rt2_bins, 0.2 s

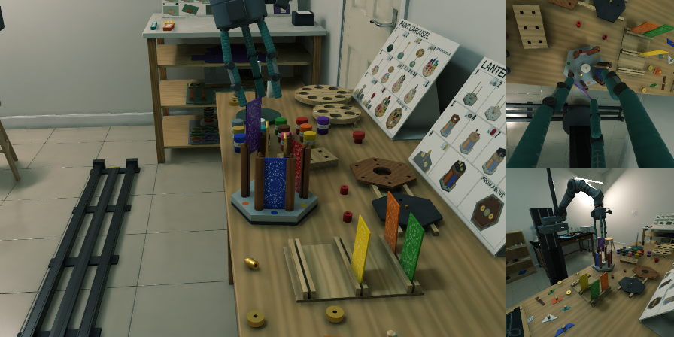R 677 156 1063, 23 -18 -96, 75 -59 30, 63. Base. Camera 564 -799 1360, 9 90 -43, 99 -10 0

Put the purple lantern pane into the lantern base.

0 128 128 108 128 127 128 142 128 128 128
